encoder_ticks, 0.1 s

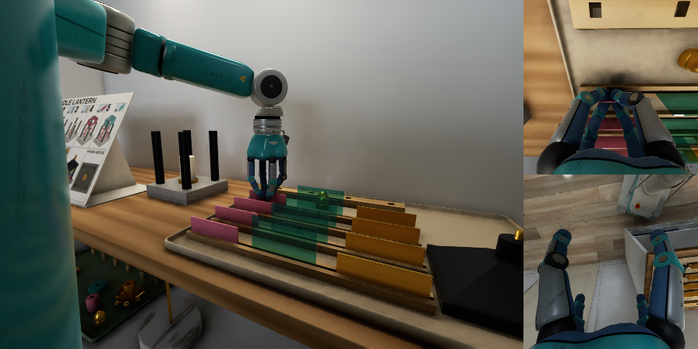R joints 107 78 -68 120 121 -99 10, 354 -247 1051, 0 0 -100, 50 86 0, 126, tips 0 -73 123, 72 0 123, 0 72 123, -72 0 123. L joints 76 87 -80 99 -82 76 5, 454 451 840, 0 0 -100, 92 -39 0, 6, tips 0 9 124, 9 0 124, 0 -10 124, -10 0 124. Torso joints 342. Base. Head 51 12. Camera 136 73 986, 61 76 -21, 78 -63 0
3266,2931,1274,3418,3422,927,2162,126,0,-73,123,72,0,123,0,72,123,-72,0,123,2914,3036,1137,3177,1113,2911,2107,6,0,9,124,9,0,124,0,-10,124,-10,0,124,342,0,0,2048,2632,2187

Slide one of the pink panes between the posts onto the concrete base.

3267,2931,1274,3418,3422,926,2162,126,0,-73,123,72,0,123,0,72,123,-72,0,123,2918,3040,1140,3181,1116,2918,2108,0,0,1,118,-6,0,114,0,4,115,6,0,115,342,0,0,2048,2631,2187
